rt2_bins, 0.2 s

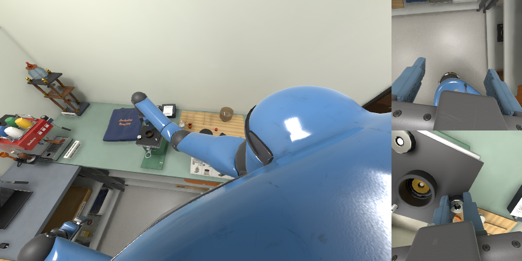R 665 -133 1025, 0 0 -100, 98 -18 0, 21. L 376 387 991, 29 18 -94, 50 -86 -1, 94. Base. Head -38 55. Camera 88 -44 1701, 45 -35 -82, -62 -79 0

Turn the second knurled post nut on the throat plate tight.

0 128 128 128 128 128 48 221 128 128 128 128 128 128 0 128 128 128 128 128
